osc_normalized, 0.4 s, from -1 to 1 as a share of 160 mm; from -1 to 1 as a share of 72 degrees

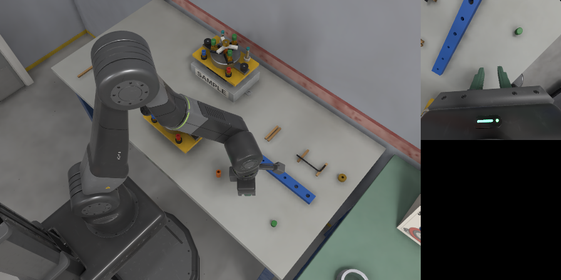R 383 -261 96, 9 -8 -99, -74 -67 -1, 30. Base. Camera 34 -464 1068, 35 35 -87, 69 -72 -1

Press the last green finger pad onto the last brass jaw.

[-0.009, -0.590, -0.179, 0.063, 0.046, -0.116, 0.46, 0.000, 0.000, 0.000]
